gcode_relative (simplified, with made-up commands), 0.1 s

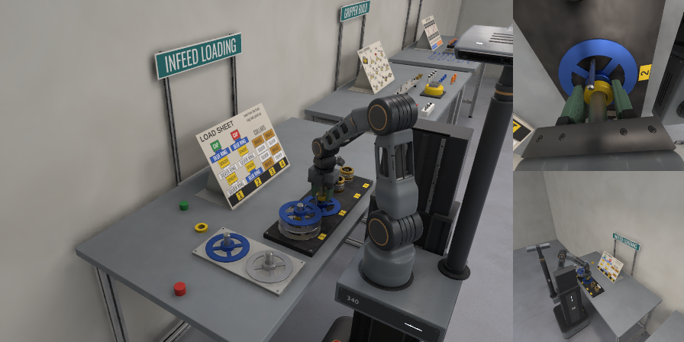R -110 -298 67, 1 1 -100, 0 100 1, 42. Base. Camera 1013 201 824, -72 -50 -48, -57 82 -1

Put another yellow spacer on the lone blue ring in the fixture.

G91 G1 X0.0 Y0.0 Z0.0 A0.0 B0.0 C0.0 S53.9
